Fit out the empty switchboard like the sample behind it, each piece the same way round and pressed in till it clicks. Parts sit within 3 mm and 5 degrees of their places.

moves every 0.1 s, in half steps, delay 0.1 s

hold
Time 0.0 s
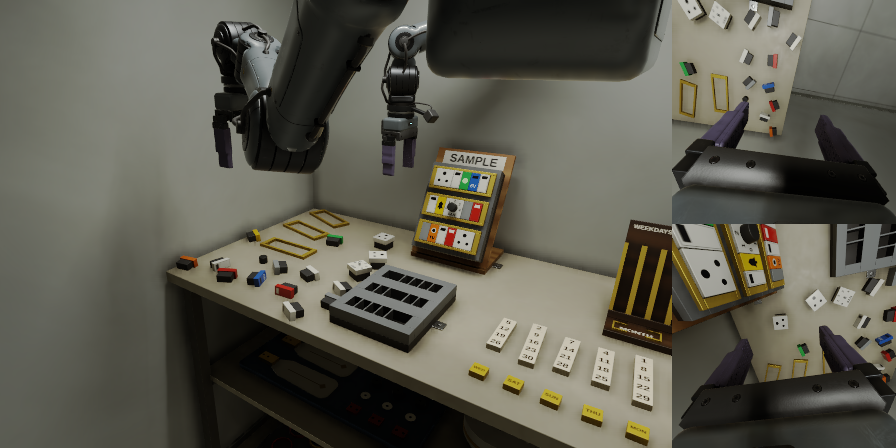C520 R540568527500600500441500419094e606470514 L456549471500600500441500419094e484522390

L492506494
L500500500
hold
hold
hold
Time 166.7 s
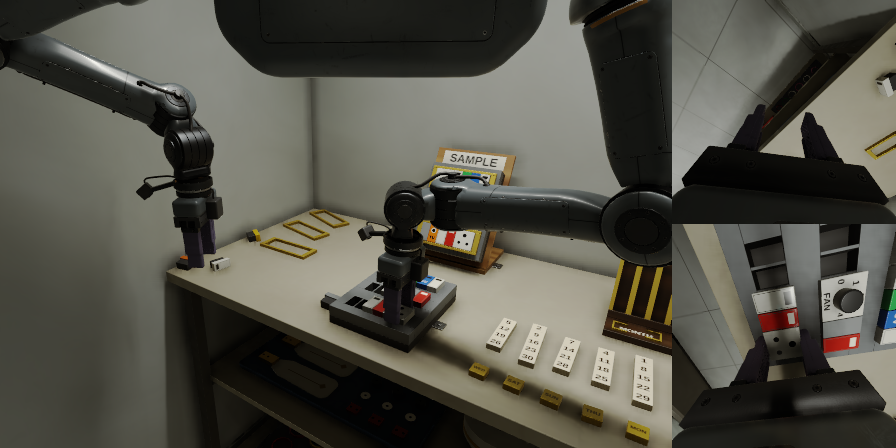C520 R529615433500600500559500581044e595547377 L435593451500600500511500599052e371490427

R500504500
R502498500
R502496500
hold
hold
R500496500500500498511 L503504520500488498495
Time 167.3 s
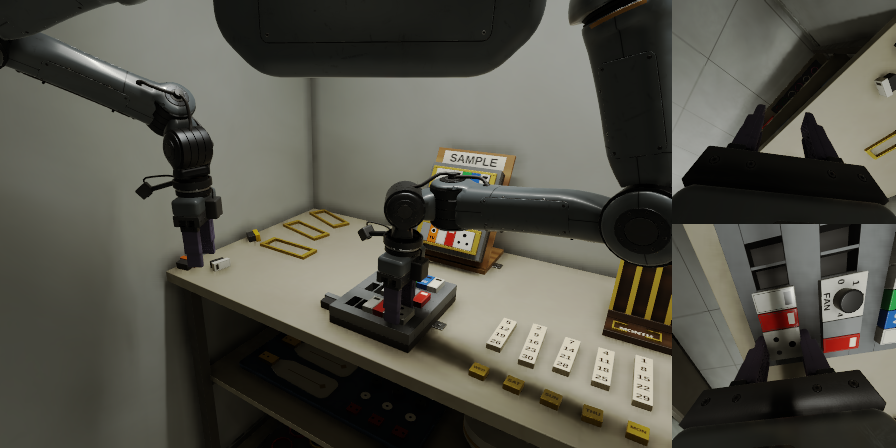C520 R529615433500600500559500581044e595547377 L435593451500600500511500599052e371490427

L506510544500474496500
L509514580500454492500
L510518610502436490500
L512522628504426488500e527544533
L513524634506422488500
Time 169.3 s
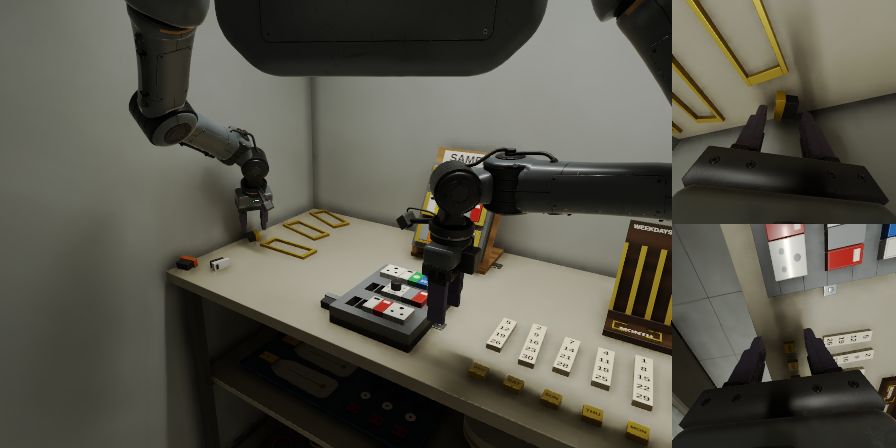C520 R545602414500600500559499581055e611534360 L441617553488594532407500463047e421525463

R500500500
hold
hold
hold
L500508502
L500516504
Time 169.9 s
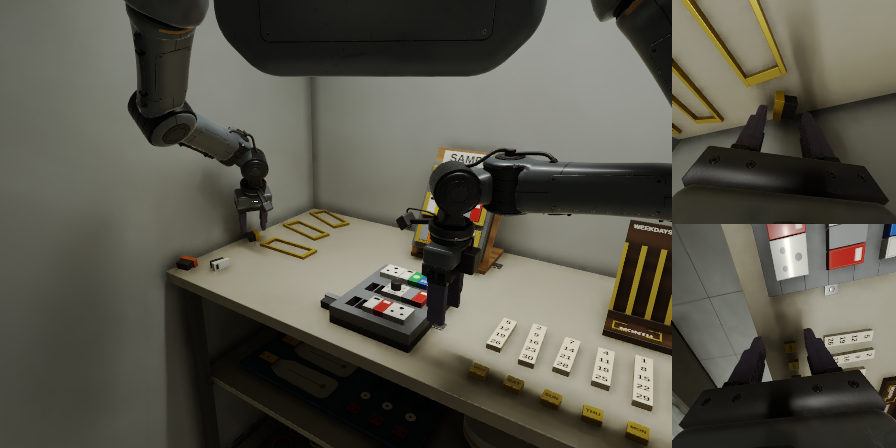C520 R545602414500600500559500581055e611534360 L441617553487594532407500463047e421525463

L500522506
L496526508
L496522508
L498512506500500500460
L498506502500500500460
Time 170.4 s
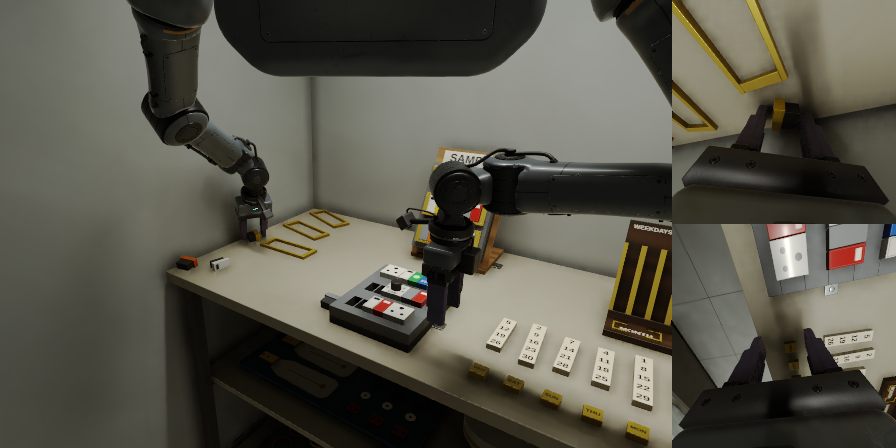C520 R545602414500600500559500581055e611534360 L440623555488594532407500463047e426525465

L500502500500500500460
hold
hold
L500500500500500500465
hold
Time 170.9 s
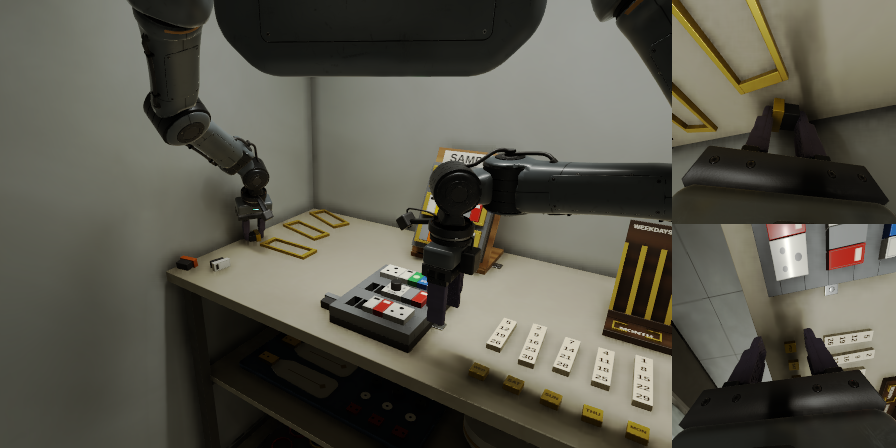C520 R545602414500600500559500581055e611534360 L440623555488594532407500463032e427525466

L500488498
L502474494500502500500e476494495
L505462478500510500500e453494482
L509456460500518500500
L513470425498536500500
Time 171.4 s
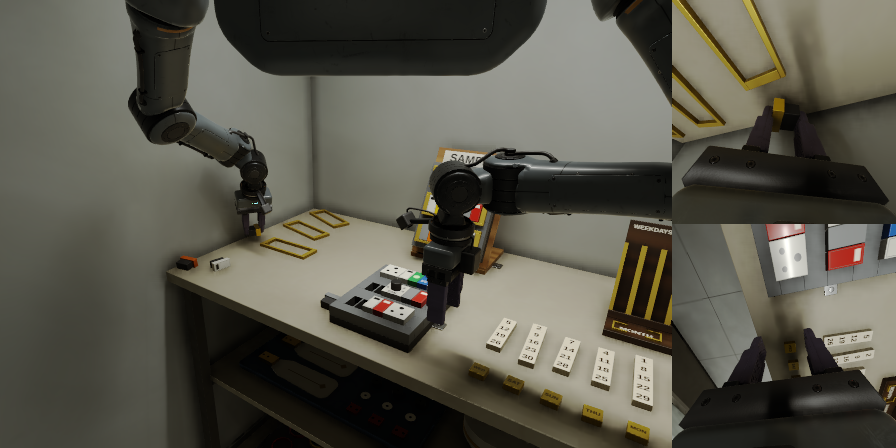C520 R545602414500600500559500581055e611534360 L441617552489594533405500468032e421524464

L520488397498552500500
L526502385500558500500
L526512389500556500500
L519528415498544498500
L512540448498528498500
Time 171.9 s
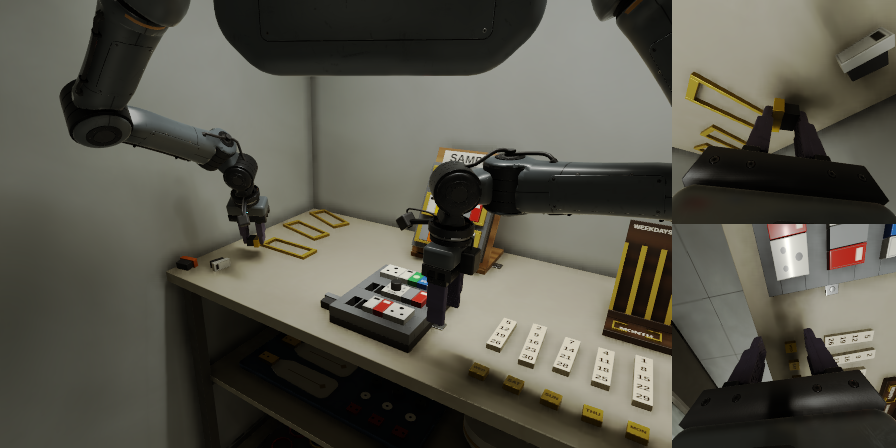C520 R545602414500600500559500581055e611534360 L447616524504594534401499515032e399522447

L505538476500512500500
L502530492500504500517
L500516500
hold
hold
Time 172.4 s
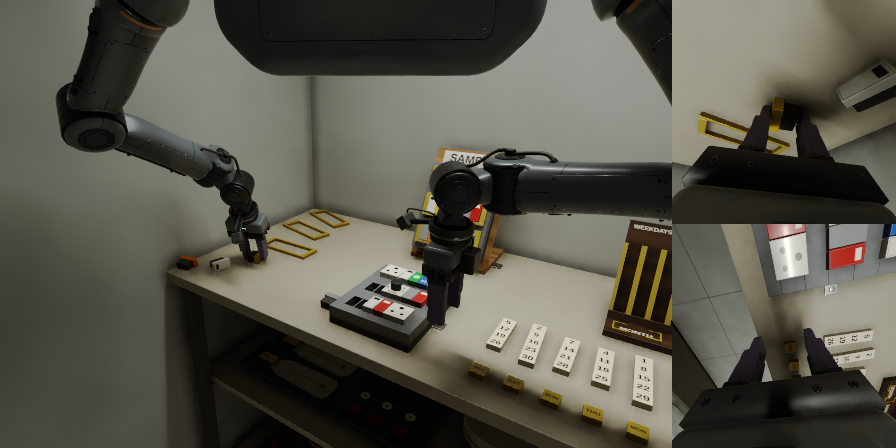C520 R545602414500600500559500581055e611534360 L448623519508594533403500524045e398523443

L500498498
L500490496e490492502
L498478494e484486501
L498460494
L498450494
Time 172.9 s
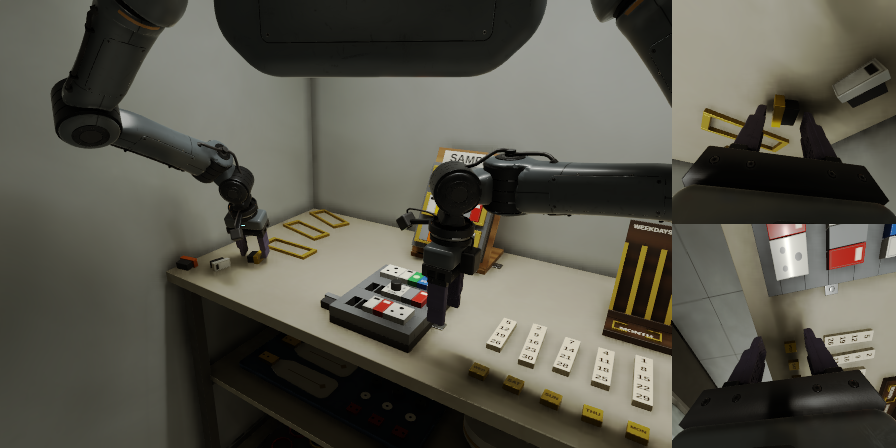C520 R545602414500600500559500581055e611534360 L448620518508594533403500524049e397522444

L498456496
L500470498
L502486500
hold
hold
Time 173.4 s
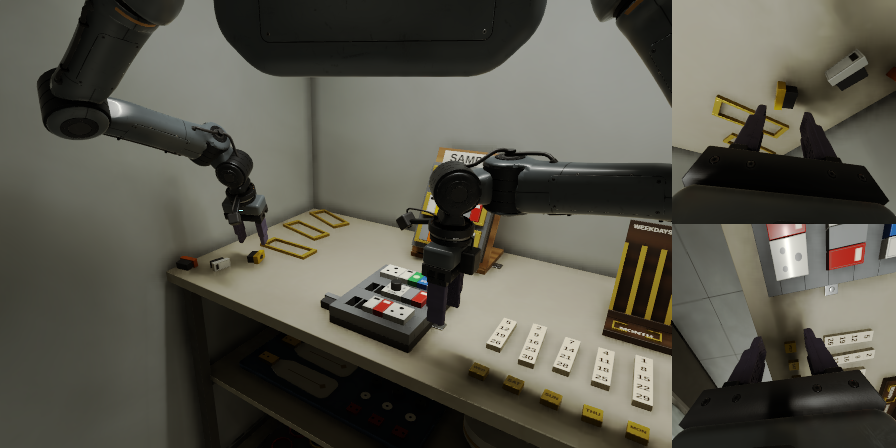C520 R545602414500600500559500581055e611534360 L448611518508594533403500524049e393518443

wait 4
L500500500498512500505
L500498502496530502500
L498496504492552504500
L496498502488570506500
L496496502486582510500
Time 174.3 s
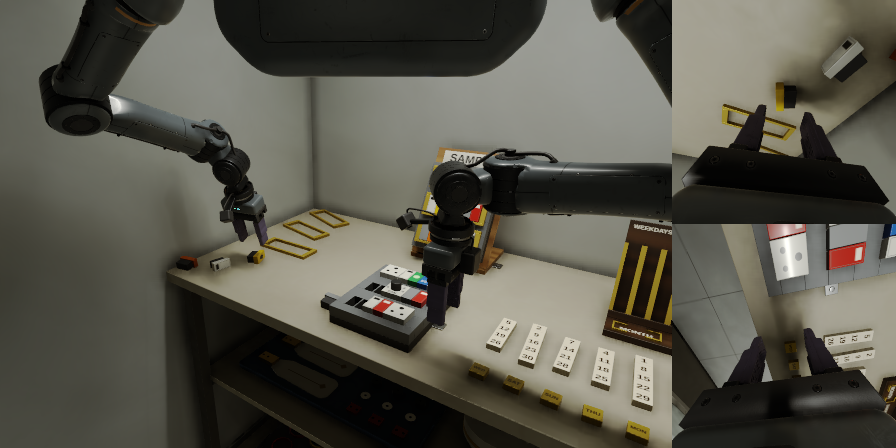C520 R545602414500600500559500581055e611534360 L448611518513595527411500546054e393516446

L496496500488588512500
L494496502490588514500
L490498502493588516500
L492498504495586516500
L490502506499580516500
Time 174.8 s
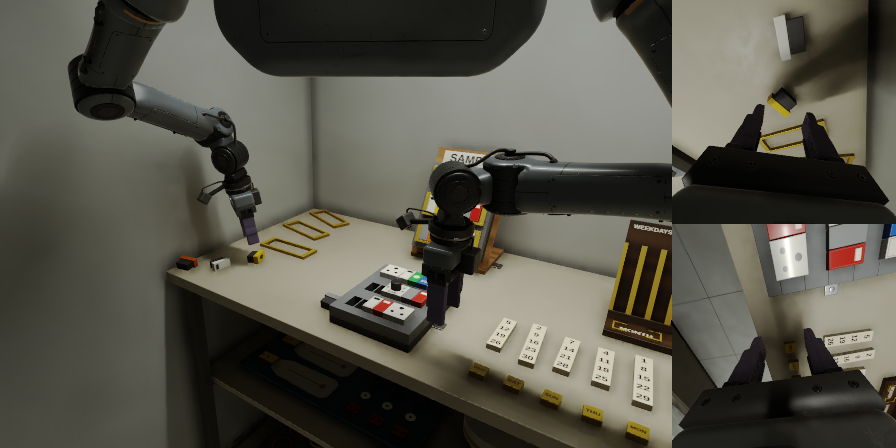C520 R545602414500600500559500581055e611534360 L446610518514599505473499596054e399512459

L492514504500562512500e523488531
L494528502500542510500
L498528502500522506500
L500524500
L498514500
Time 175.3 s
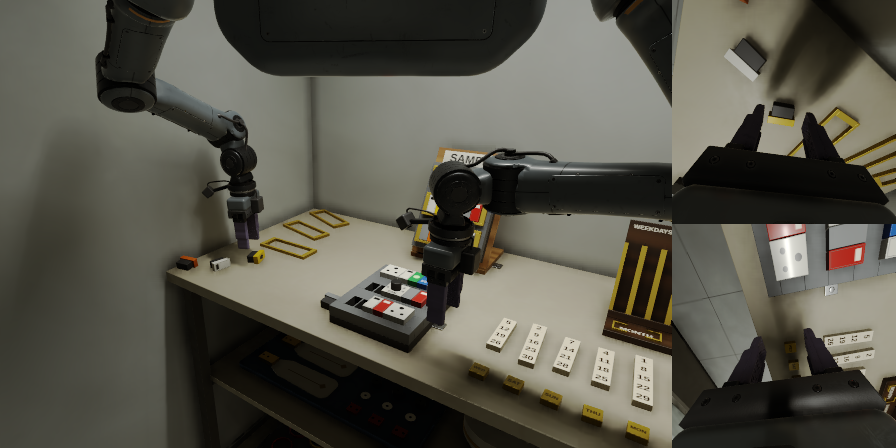C520 R545602414500600500559500581055e611534360 L444615520504600499524500597054e406510466

L498504498500500500500
L502500500
hold
hold
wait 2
L500508500
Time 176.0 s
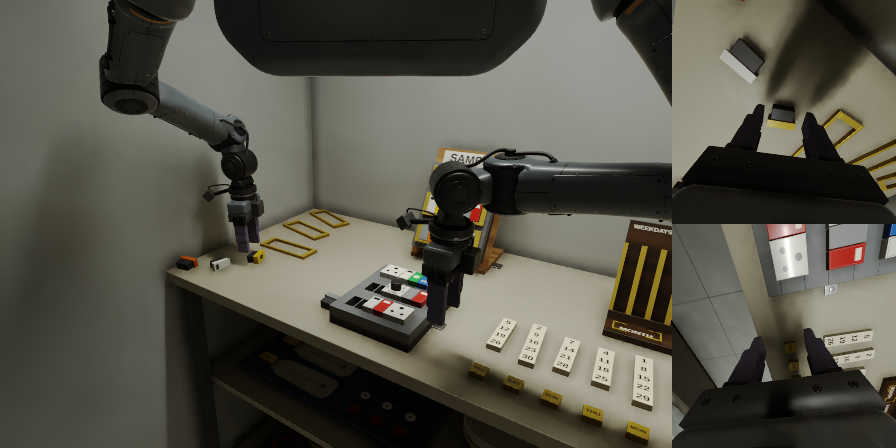C520 R545602414500600500559500581055e611534360 L444616520504600499525500597054e407511466

L500518500
L502530498
L502534500
L502528500
L502518500502500500460
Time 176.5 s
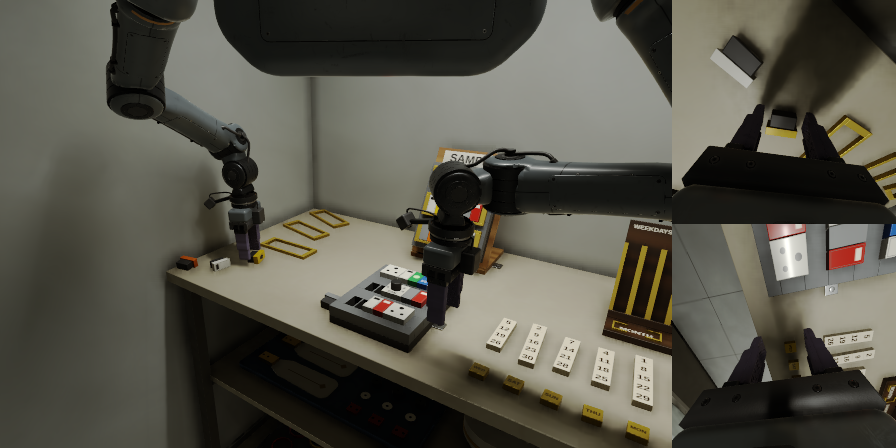C520 R545602414500600500559500581055e611534360 L444622519504600499525500597054e410514466

L500508500502500500460
L498502500500500500460
hold
L500500500500500500460
L500500500500500500463
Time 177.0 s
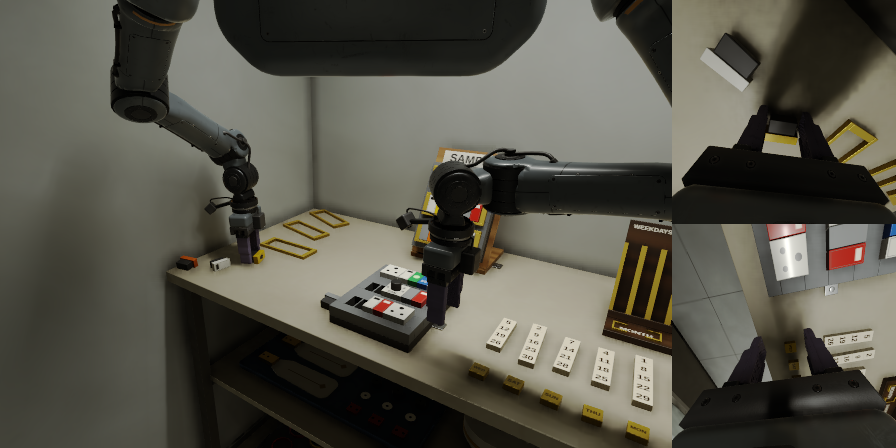C520 R545602414500600500559500581055e611534360 L444625520504600499525500597037e411515466

R498500502498502502505 L500498500
R492494510498514502500 L500488500
R485488521496530504500 L500474498
R473476541494554508500 L504454496500498496500
R464466553492576510500 L516442487500496488500
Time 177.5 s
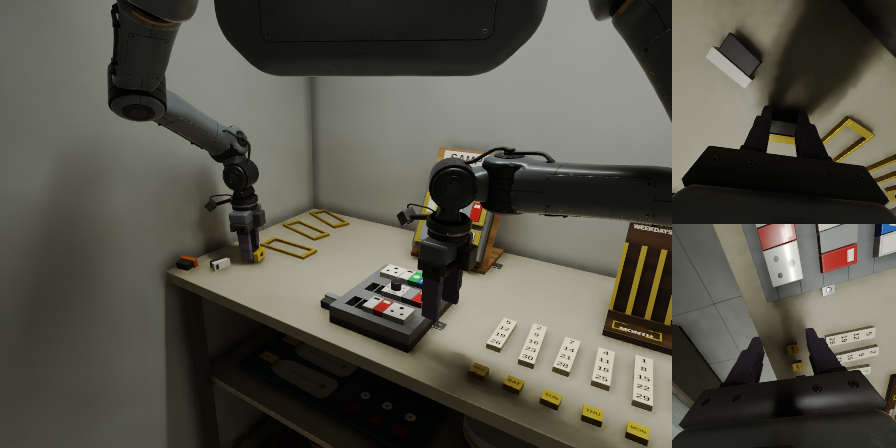C520 R543600417498600499568502573060e602535354 L445622519504600500525499597035e409514466

R456462566492590512500 L541448469501490474500
R456460572494594514500 L572458451503486458500
R456458572499594516500 L596466437504484446500
R457458574501594516500 L608468428508482438500
R459458577505596516500 L611468424512484436500
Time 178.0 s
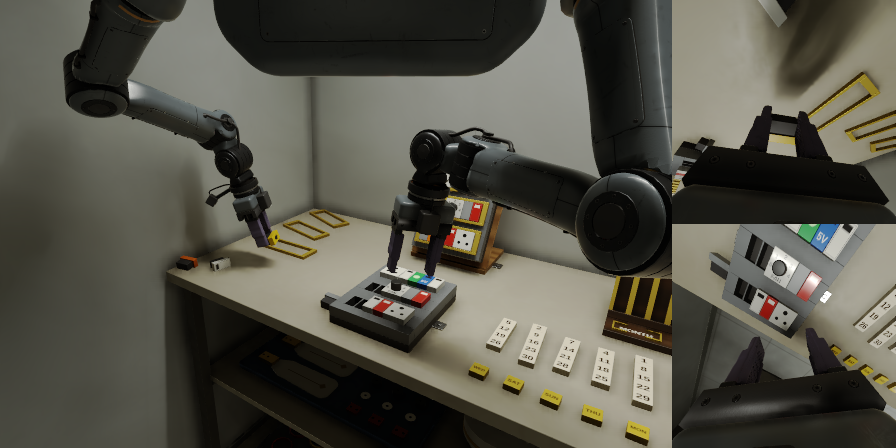C520 R532590434483599500599517499060e571538350 L459609509533594503513492599035e395511454

R459458577507594516500 L607466426514486435500
R465460573508588514500e608538606 L602468434516488439500
R466464567510582512500e623532642 L592468439518490445500
R472476561510572510500e602514657 L592466437520490445500e504532440
R474488557508564508500e567500654 L596464431524490443500
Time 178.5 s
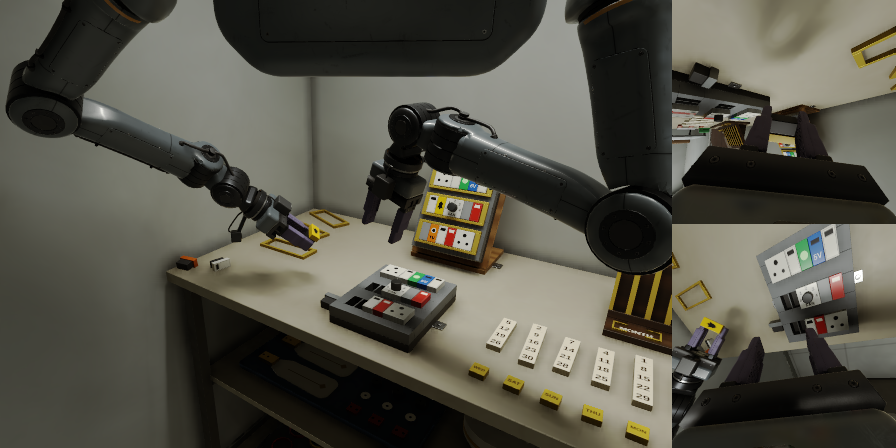C520 R521579454480595524560531427060e591547376 L488600490577561520492478597035e387516433

R481500543506546504500e534494613 L595464427526492445500
R491510524504524502500 L594466429528496449500
R496510508 L574474439525498459500
R500504502 L549482458517498473500
L525488479510498486500
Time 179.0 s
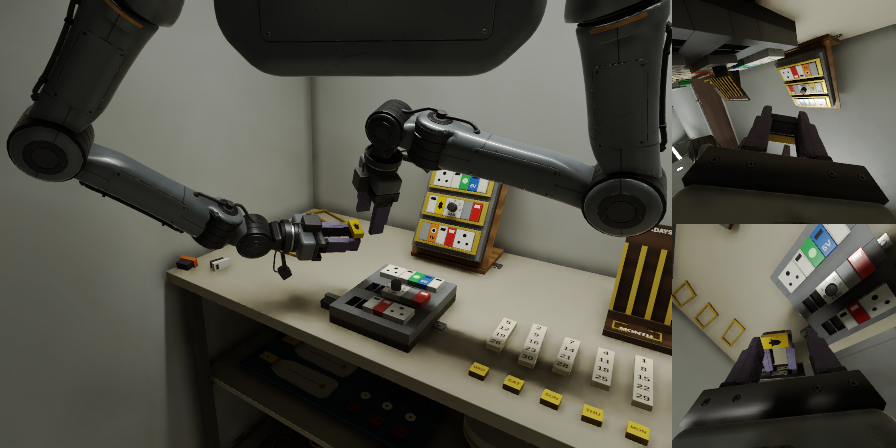C520 R517579464488593535530537412060e601547402 L512590471594512533473464589035e396530418

hold
hold
L500500500
hold
hold
hold
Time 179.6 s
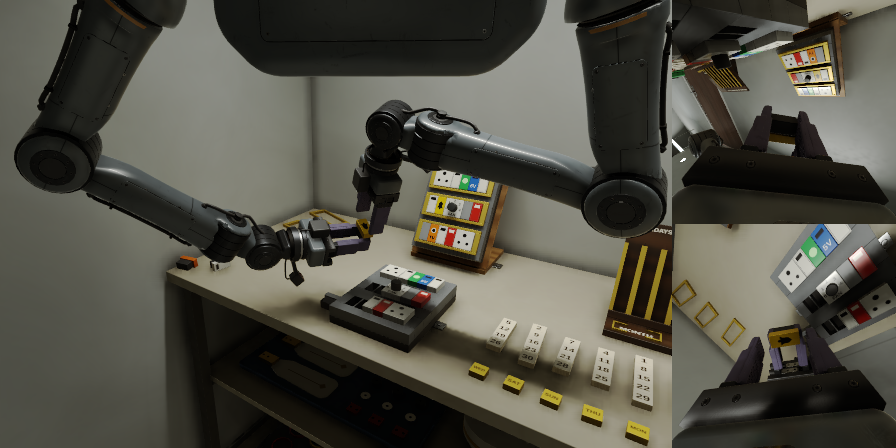C520 R517579464488593535530537412060e601547401 L515589469594505534470462587035e399533416

R498506502
R496514504500502500500
R496518506
R498520508502500500500
R498516508
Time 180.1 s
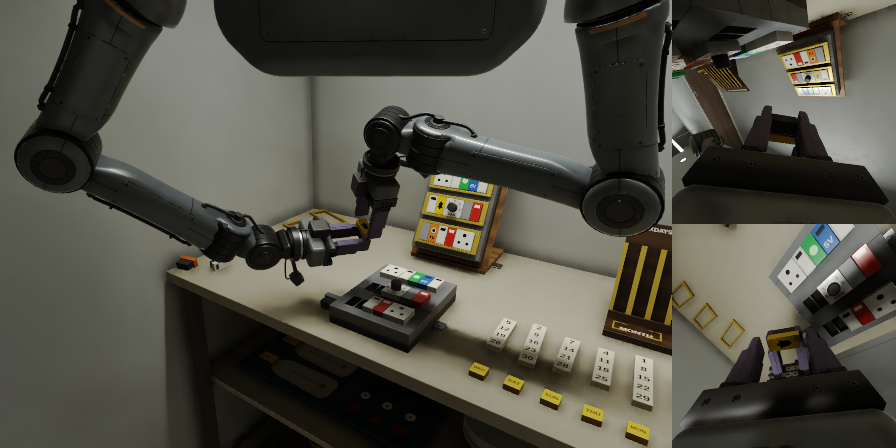C520 R516582465488593535529537412060e601547402 L515589469594505534470462587035e399533416

R498512506500500500460
R498504502500500502460
R498502500500500500460
hold
R500500500500500500460
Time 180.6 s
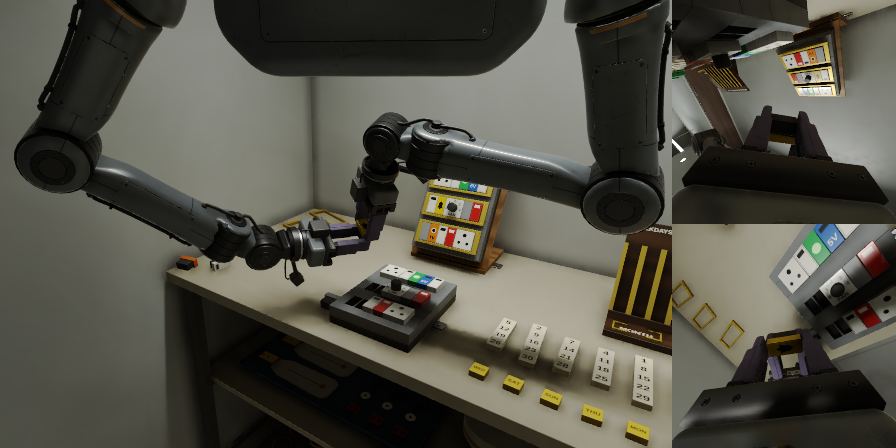C520 R516584466488593536530538412044e601546403 L515589469594505534470462587035e399533416

R500498500500500500490
R500500498500500500490 L500500498500500498517
R500500500500500500490 L500502500
hold
hold
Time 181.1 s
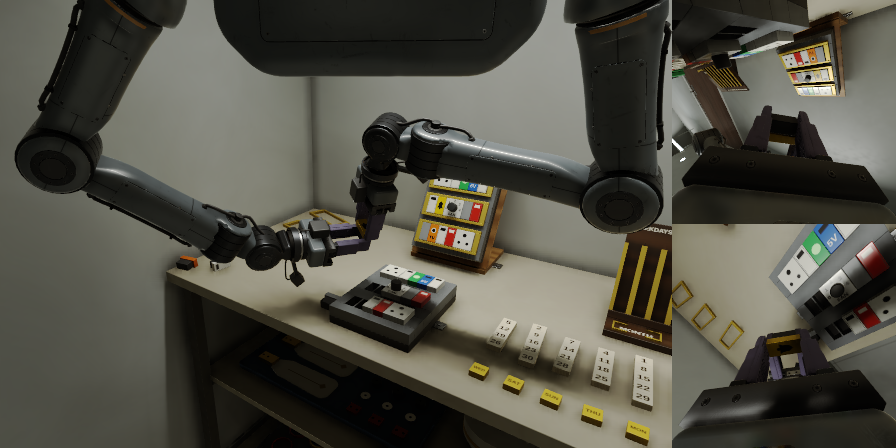C520 R516584466488593536530538412044e601546404 L516589469594504534470462587035e399533416

hold
hold
L498500500
L488498496
L474498491
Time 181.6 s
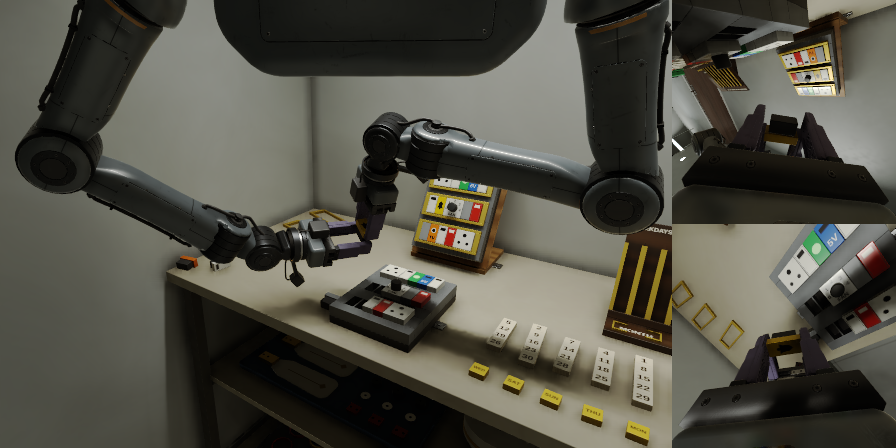C520 R516584466488593536530538412044e601546404 L515589468594504534469462587052e399533416

R500500496500496500500 L454500488498502504500
R502506494498488500500 L434502488496504508503
R500530492494470498500 L418510505489508520500
R500552490492452496500 L409520525481514535500
R502558490492434492500 L402530547480520551500
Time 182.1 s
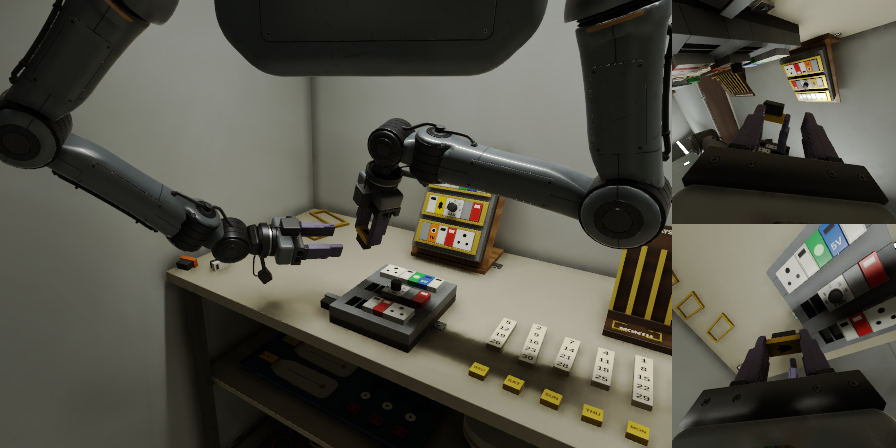C520 R516589465483594530545534417044e597548395 L498591467594518529478465591052e389524416

R508552492492420488500 L396536560480526561500
R510534490492414486500 L390536566482528567500
R512516490491410484500 L386536566488530570500
R514508490493406484500 L384536564497534574500
R514506492497406482500 L384534566503536574500
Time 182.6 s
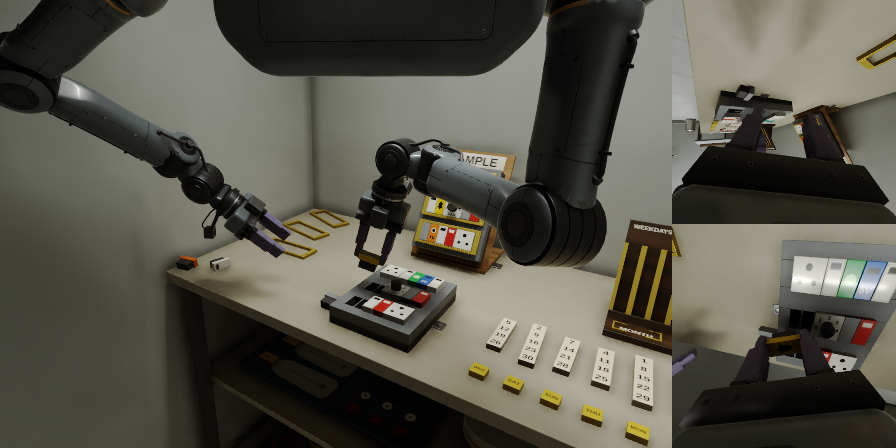C520 R518599462479598506594522473044e564549378 L468600484569572502520478596055e380506434

R514506494501408482500e479500527 L382530570509538574500
R516506497503408482500e499504524 L382528572517540571500
R514508496505408484500 L385526574522542569500
R510510498508414488500 L390528572526542565500
R510520498508432490500 L416534559524534551500
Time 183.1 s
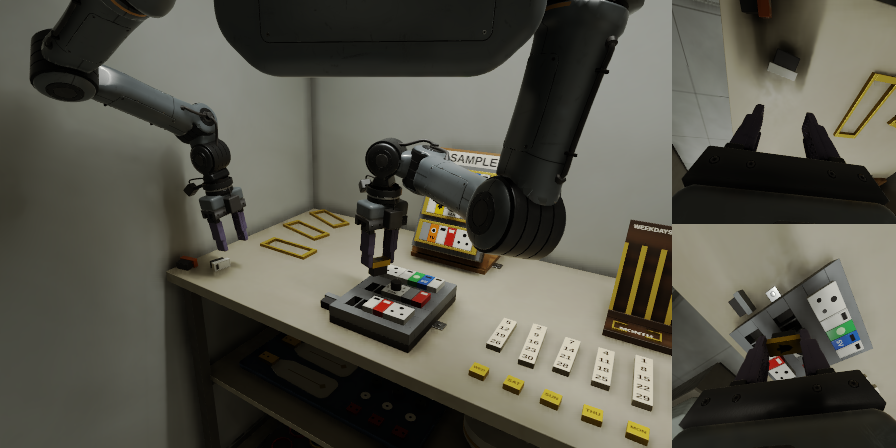C520 R521601460495600497581506558044e556549385 L435608504509600501562493578055e387504451

R508530500506452494500 L445540540519524533500e517508515
R504530500502474498500 L473536521513514518500
R500524500500490500500 L492528508
L500518500500502502500
R500504500
